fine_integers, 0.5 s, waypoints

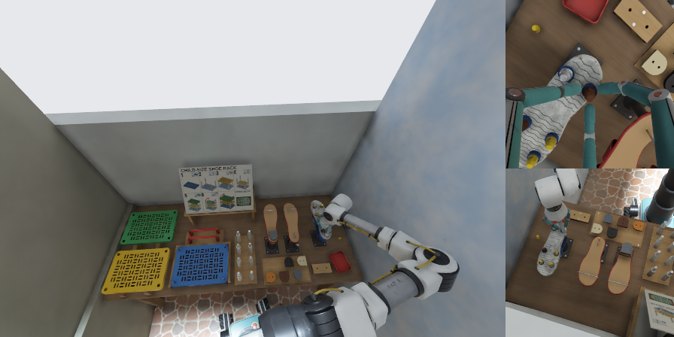R 380 -557 955, 0 0 -100, 6 100 0, 25, tips 0 -20 199, 16 9 199, -17 9 199. Base. Camera 49 -35 2033, 63 -18 -75, -28 -96 -1
38009,-55694,95508,920,31372,37,2545,0,-1960,19881,1622,940,19925,-1660,932,19906,0,0,0

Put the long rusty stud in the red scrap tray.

38026,-55655,95541,19443,24648,3,2446,0,-1871,19874,1632,943,19919,-1664,945,19901,48,41,4
